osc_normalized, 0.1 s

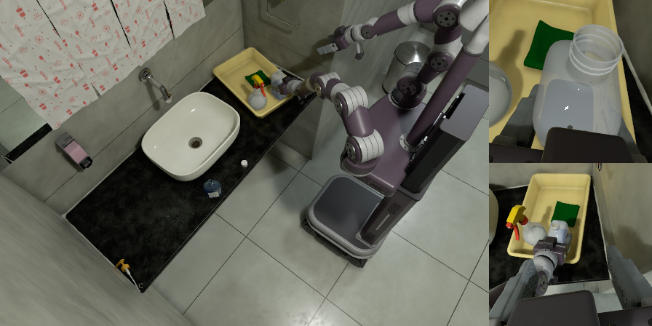R 440 -167 394, 74 4 -68, 6 -100 0, 80. L 630 -104 85, 79 -24 -57, -29 -96 0, 60. Camera -66 916 1442, 35 -35 -87, -78 -63 -6

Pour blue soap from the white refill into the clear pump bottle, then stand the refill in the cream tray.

[0.000, 0.000, 0.000, 0.000, 0.000, 0.000, -0.70, 0.000, 0.000, 0.000, 0.000, 0.000, 0.000, -0.10]
